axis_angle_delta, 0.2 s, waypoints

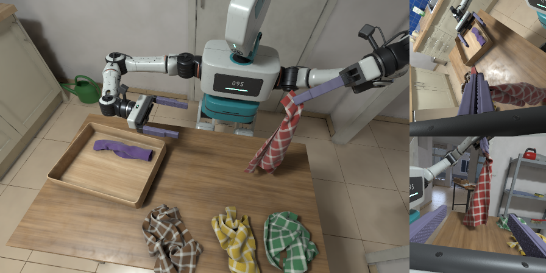R 396 -197 240, 3 100 -4, 100 -3 1, 128. L 416 143 418, 14 -77 -63, -73 35 -59, 2. Base. Camera 869 -77 800, -59 -3 -80, -14 99 6

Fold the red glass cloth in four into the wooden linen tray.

right position: 0.0 0.0 0.0; rotation: -0.67 -0.73 0.12 0.1
left position: -0.1 0.1 -0.1; gripper: 0.0
base: 0.0 0.0 0.0
